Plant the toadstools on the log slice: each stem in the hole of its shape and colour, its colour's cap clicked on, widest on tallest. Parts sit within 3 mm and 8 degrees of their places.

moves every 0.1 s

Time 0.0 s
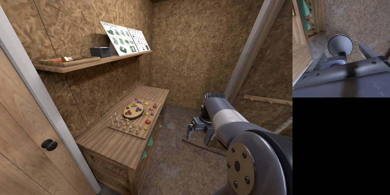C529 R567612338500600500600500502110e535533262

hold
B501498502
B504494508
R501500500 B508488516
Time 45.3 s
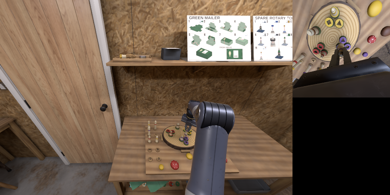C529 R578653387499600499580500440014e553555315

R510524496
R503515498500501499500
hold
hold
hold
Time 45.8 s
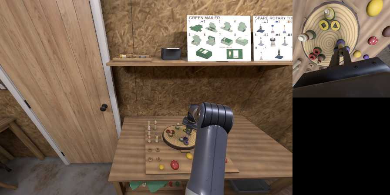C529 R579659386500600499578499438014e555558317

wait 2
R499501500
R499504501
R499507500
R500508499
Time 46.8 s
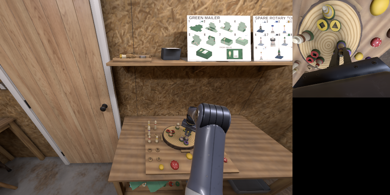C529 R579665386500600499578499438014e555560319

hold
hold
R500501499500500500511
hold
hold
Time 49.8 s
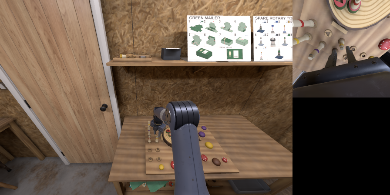C529 R518666386500600500578500438031e527556319

R502523499
R501517500
R500509499
hold
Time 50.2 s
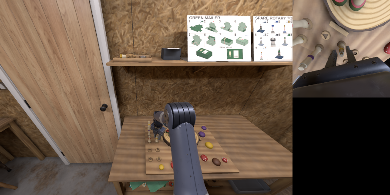C529 R519674386500600500578500438031e526559322

hold
R501499499500500500469
hold
hold
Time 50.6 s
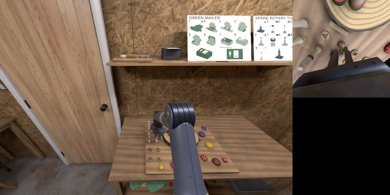C529 R519674386500600500578500438016e526559322

hold
hold
hold
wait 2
R501486499
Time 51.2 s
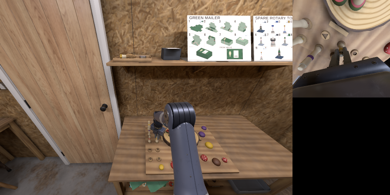C529 R519673386500600499578500438014e526559322

R503472500500499500500
R513463502500494500500
R525460504500489500500
R536465506500485500500
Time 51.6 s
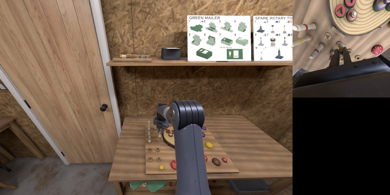C529 R526657388500600500585500448014e530554316

R543473507500483500500
R547481508500482500500
R548485509500481500500
R549489509500481500500
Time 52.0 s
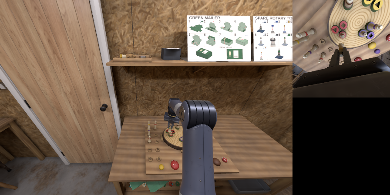C529 R546649392499600500596501473014e538553315

R550492509500481500500
R551495509500481500500
R550497509501481499500
R550501509501481499500
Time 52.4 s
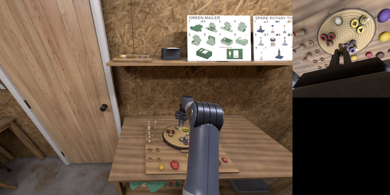C529 R569648396500600500600500502014e548557319

R550504509500481500500
R548511509500483500500
R544517509501485499500
R530521505500490499500
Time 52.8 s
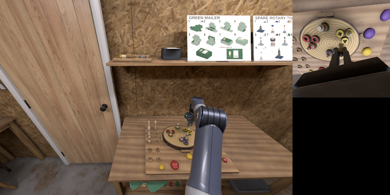C529 R589654400500600499597501526014e558566324

R516522502500495500500
R505514501
hold
hold
hold
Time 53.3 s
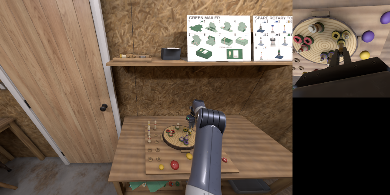C529 R591659401499600499596501528014e561571327

hold
hold
hold
R499499499
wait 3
R500502498
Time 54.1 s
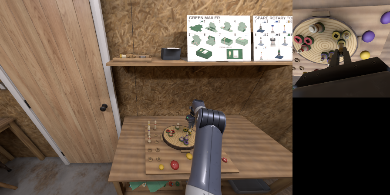C529 R591659401499600499596501528014e561571327

R500505497
R500507498
R500508499
R500510499
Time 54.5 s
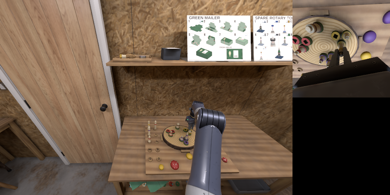C529 R591663400500600499596501528014e561571327

R500511499
R500508499
hold
hold
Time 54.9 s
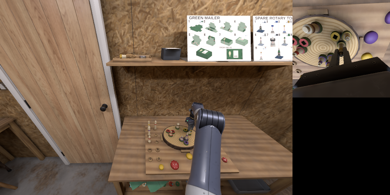C529 R591665400500600499596501528014e562573328

R500501499500500500511
hold
R500501499
hold
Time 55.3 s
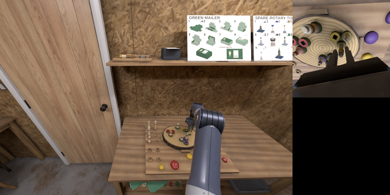C529 R591665400500600499596501528025e562573328

R499492499
R499481499
R500467499
R500456499
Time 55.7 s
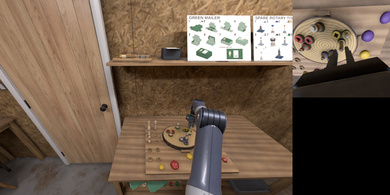C529 R591655400500600500596501528025e561570326

R490458497500501500506
R472470494500503500500
R457483492500505500500
R452494491500507500500
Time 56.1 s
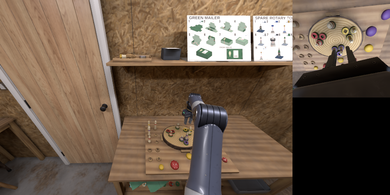C529 R577644398500600500597500523031e555561321

R450500490500508500500
R449503490500509500500
R449504490500510500500
R450505491500510500500
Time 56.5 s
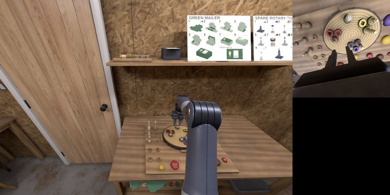C529 R555646394500600500600500509031e544555317

R452507491500509500500
R452508491500508500500
R450509491500509501500
R451510491500509501500
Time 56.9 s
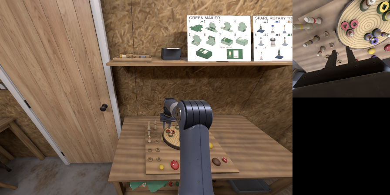C529 R533650391500600500600500495031e535553315

R452511491500509500500
R452512491500509500500
R452515491500509500500
R454518491500508501500
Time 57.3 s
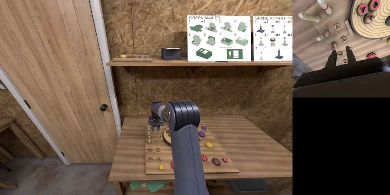C529 R512656387501600499598499481031e525553315

R463521493500506501500
R478520495
R489515497501501500500
hold
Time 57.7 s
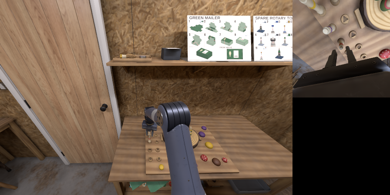C529 R503664385501600500597499477031e519556317

R500501499
hold
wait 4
R502499500
hold
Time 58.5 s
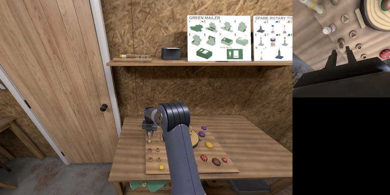C529 R503664386500600500597500477031e519556318

hold
R501499499
hold
R501501499
R500510499
R500520499
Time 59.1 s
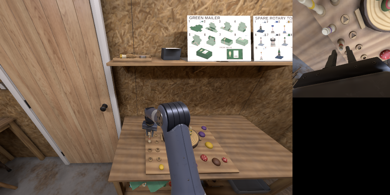C529 R503666386500600500597500477031e519557319

R500522500
R500517500
R501509499
hold
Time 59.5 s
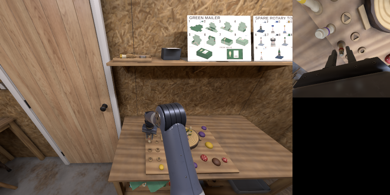C529 R503674386501600500597499477031e518561322

hold
R500498499500500500469
hold
hold
hold
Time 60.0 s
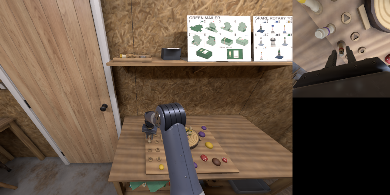C529 R503674386501600500597499477031e518560322

hold
hold
hold
hold
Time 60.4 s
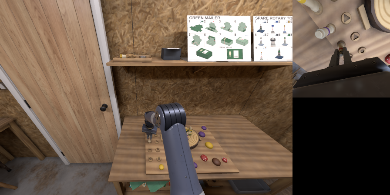C529 R503673386501600500597499477015e518560322

hold
hold
R501488499
R503476500500499500500
R512470504500494501500
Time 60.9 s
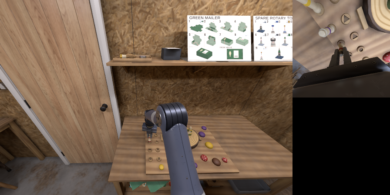C529 R503668386501600500597499478014e519558320

R521471508500489501500
R527476511500485500500
R529481513500483500500
R531485513500483500500
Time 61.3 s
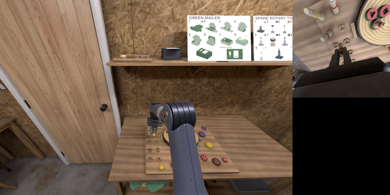C529 R514658391500600500600500499014e525556318

R532487513500483500500
R532490514500483500500
R532492514500483500500
R533494514500483500500
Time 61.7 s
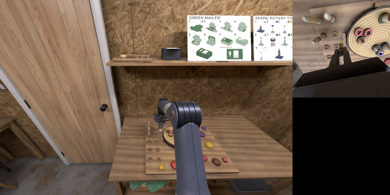C529 R528653397499600500597501525014e531558321

R533496514500483500500
R534500515500483500500
R532505513500484499500
R523512509500489499500
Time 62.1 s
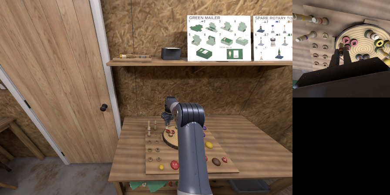C529 R542654404500600499587501548014e538563325

R513516505500495500500
R505511502501498500500
hold
R500500499
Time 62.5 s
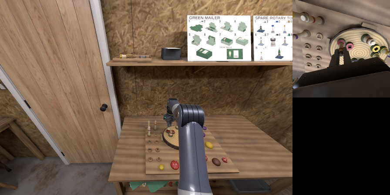C529 R546659405500600499585500553014e539565328

hold
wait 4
R500499499
R499499499
hold
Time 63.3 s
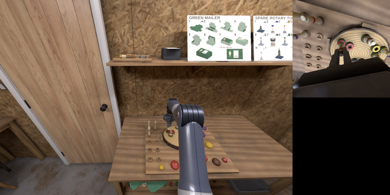C529 R545659405500600499585500553014e539565328

hold
hold
R501501499
R501504500
R500507500
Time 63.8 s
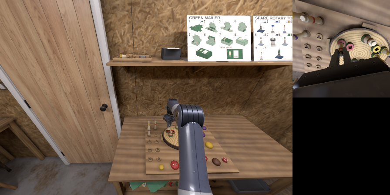C529 R545660406500600499585500553014e539566328

R500508499
R500510499
R500512499
R500508499
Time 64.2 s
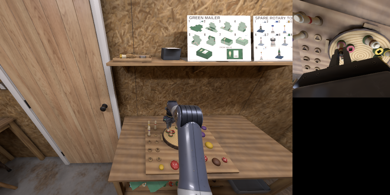C529 R545664406500600499585500553014e539568330

hold
hold
R500501498499500500511
hold
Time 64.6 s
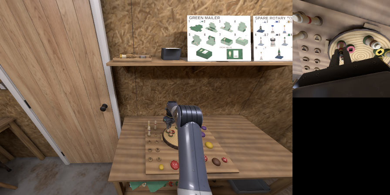C529 R545665406500600499585500553016e539568330

hold
hold
R500492499
R500480499
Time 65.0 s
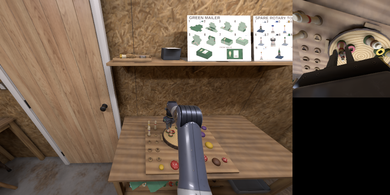C529 R545664405500600499585500553025e539568330

R500467500500501500500
R498456501500503500500
R490456505500507500508
R477464512501512500500
